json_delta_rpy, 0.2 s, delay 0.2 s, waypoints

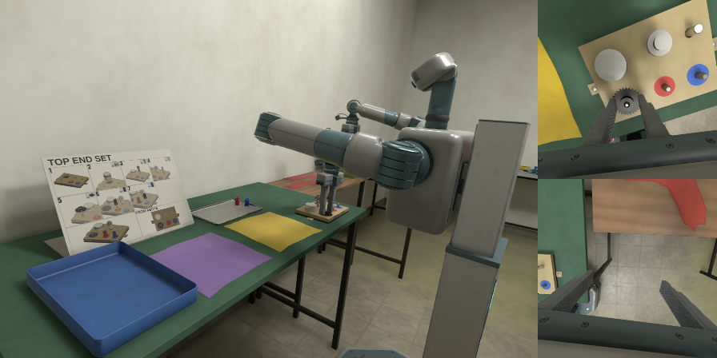R 589 -520 232, 0 0 -100, 0 -100 0, 128. L 432 -79 39, 0 0 -100, -11 -99 0, 42. Base. Camera -190 1039 448, 63 -74 -23, -74 -66 8

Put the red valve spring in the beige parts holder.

{"right": {"position": {"x": 0.5, "y": 0.3, "z": -0.3}, "rotation": {"roll": -0.1, "pitch": -0.1, "yaw": 0.0}}, "left": {"position": {"x": 25.7, "y": 13.8, "z": 39.7}, "rotation": {"roll": 0.1, "pitch": -0.2, "yaw": 0.5}}, "base": {"forward": -0.2, "left": -0.1, "turn_left": 0.0}}
